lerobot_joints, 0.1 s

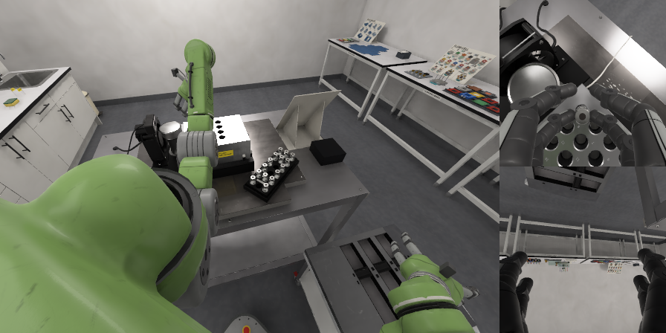R joints -21 -22 35 127 115 111 76, 500 -168 1178, 79 -22 -57, 27 96 0, 126, tips 18 -74 147, 18 74 147, -18 74 147, -18 -74 147. L joints 46 51 39 35 105 133 -95, 454 732 1274, -10 49 -87, 98 20 0, 14, tips 18 15 146, 18 -15 146, -18 -16 147, -18 16 147. Torso joints 836. Base. Head 42 46. Camera 93 57 1684, 52 46 -72, 67 -74 0
{"right_j1.pos": -20.6, "right_j2.pos": -21.5, "right_j3.pos": 35.0, "right_j4.pos": 126.9, "right_j5.pos": 114.7, "right_j6.pos": 111.3, "right_j7.pos": 76.3, "right_grip.pos": 100, "right_thumb_x.pos": 18.4, "right_thumb_y.pos": -73.9, "right_thumb_z.pos": 146.6, "right_index_x.pos": 18.4, "right_index_y.pos": 73.8, "right_index_z.pos": 146.7, "right_middle_x.pos": -18.4, "right_middle_y.pos": 73.7, "right_middle_z.pos": 146.7, "right_ring_x.pos": -18.4, "right_ring_y.pos": -73.8, "right_ring_z.pos": 146.7, "left_j1.pos": 45.8, "left_j2.pos": 50.5, "left_j3.pos": 39.0, "left_j4.pos": 35.4, "left_j5.pos": 105.4, "left_j6.pos": 133.1, "left_j7.pos": -94.5, "left_grip.pos": 11, "left_thumb_x.pos": 18.4, "left_thumb_y.pos": 15.3, "left_thumb_z.pos": 146.4, "left_index_x.pos": 18.4, "left_index_y.pos": -14.7, "left_index_z.pos": 146.2, "left_middle_x.pos": -18.4, "left_middle_y.pos": -15.7, "left_middle_z.pos": 146.8, "left_ring_x.pos": -18.4, "left_ring_y.pos": 15.8, "left_ring_z.pos": 146.9, "t1.pos": 835.8, "forward.pos": 0.0, "left.pos": 0.0, "turn_left.pos": 0.0, "pan.pos": 42.0, "tilt.pos": 46.0}

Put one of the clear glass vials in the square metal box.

{"right_j1.pos": -20.7, "right_j2.pos": -21.5, "right_j3.pos": 35.0, "right_j4.pos": 126.9, "right_j5.pos": 114.6, "right_j6.pos": 111.3, "right_j7.pos": 76.4, "right_grip.pos": 100, "right_thumb_x.pos": 18.4, "right_thumb_y.pos": -73.8, "right_thumb_z.pos": 146.7, "right_index_x.pos": 18.4, "right_index_y.pos": 73.6, "right_index_z.pos": 146.7, "right_middle_x.pos": -18.4, "right_middle_y.pos": 73.6, "right_middle_z.pos": 146.7, "right_ring_x.pos": -18.4, "right_ring_y.pos": -73.6, "right_ring_z.pos": 146.7, "left_j1.pos": 45.9, "left_j2.pos": 50.2, "left_j3.pos": 38.0, "left_j4.pos": 35.9, "left_j5.pos": 106.2, "left_j6.pos": 132.1, "left_j7.pos": -93.6, "left_grip.pos": 11, "left_thumb_x.pos": 18.4, "left_thumb_y.pos": 15.4, "left_thumb_z.pos": 146.5, "left_index_x.pos": 18.4, "left_index_y.pos": -14.6, "left_index_z.pos": 146.3, "left_middle_x.pos": -18.4, "left_middle_y.pos": -8.9, "left_middle_z.pos": 144.8, "left_ring_x.pos": -18.4, "left_ring_y.pos": 9.0, "left_ring_z.pos": 144.8, "t1.pos": 835.9, "forward.pos": 0.1, "left.pos": 0.0, "turn_left.pos": 0.0, "pan.pos": 41.9, "tilt.pos": 46.0}
